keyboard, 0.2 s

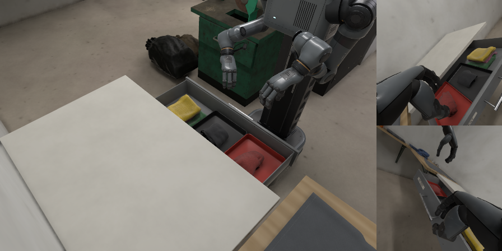R 203 836 1023, 4 96 -29, -4 -29 -96, 20, tips 17 31 122, 25 66 124, 6 69 124, -14 67 121. L 310 690 758, -9 99 -4, 91 10 40, 51, tips 17 -13 124, 27 -80 125, 6 -80 125, -16 -80 121. Base. Camera 953, 0 74 67, 100 0 0

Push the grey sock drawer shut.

R> a5 f7 s1 k4 e7 j1 x1 thumb -1 -4 2 index 0 0 1 middle 0 -1 0 ring 0 -2 0
